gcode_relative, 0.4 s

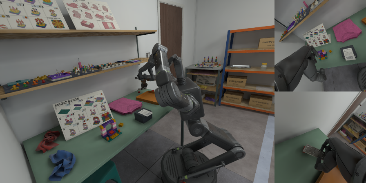R 428 -690 57, 22 -6 -97, -23 -97 0, 16, tips 17 25 107, 18 67 108, 6 45 63, -10 43 56, -22 42 51. L 338 150 402, 0 0 -100, -94 35 0, 28, tips 16 -17 106, 16 -77 107, 6 -44 74, -10 -40 66, -21 -39 60. Base. Camera 308 1007 648, 11 -93 -34, -99 -8 -9

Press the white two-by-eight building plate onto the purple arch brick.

T1 G91 G1 X17.9 Y47.5 Z11.8 A0.0 B0.4 C9.3 S1.1
T2 G91 G1 X0.0 Y0.0 Z0.0 A0.0 B0.0 C0.0 S27.8
